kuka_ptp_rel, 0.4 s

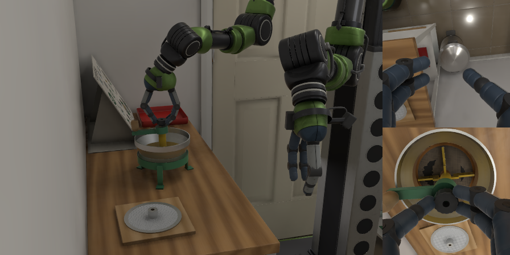R joints -38 27 70 -31 -72 -127, 584 103 179, -1 0 -100, -98 21 1, 21, tips 0 -21 145, 12 16 146, -12 17 146. L joints 47 9 101 -21 -75 -148, 388 609 208, 0 0 -100, 17 98 0, 39, tips 0 29 146, 12 -28 147, -12 -27 147. Torso joints 774. Base. Camera 737 1267 569, -19 -92 -34, -98 20 -1

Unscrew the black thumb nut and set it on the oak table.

R: PTP_REL {A1 2.28, A2 -1.70, A3 2.64, A4 13.88, A5 5.88, A6 -23.71}
R: GRIP(19.8)
R: SET_thumb({thumb_x 0.0, thumb_y -11.6, thumb_z 3.9})
R: SET_index({index_x 0.0, index_y 7.9, index_z 2.8})
R: SET_middle({middle_x 0.0, middle_y 9.4, middle_z 2.9})
L: GRIP(40.0)
